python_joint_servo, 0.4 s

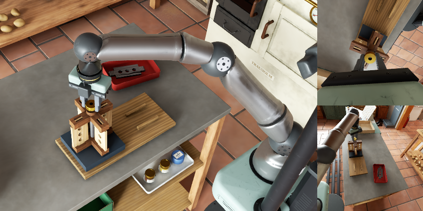R joints -33 43 41 50 -26 95 -58, 435 483 220, 0 0 -100, -86 -52 0, 32. Torso joints 371. Base. Camera -283 911 1183, 47 -46 -75, -62 -78 9
arm.servo_j([-0.576, 0.746, 0.713, 0.873, -0.458, 1.650, -1.009])
arm.gripper.move(0.032)
torso.move(0.371)
base.move(0.000, 0.000, 0.000)

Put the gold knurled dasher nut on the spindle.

arm.servo_j([-0.626, 0.719, 0.579, 0.877, -0.367, 1.626, -0.155])
arm.gripper.move(0.020)
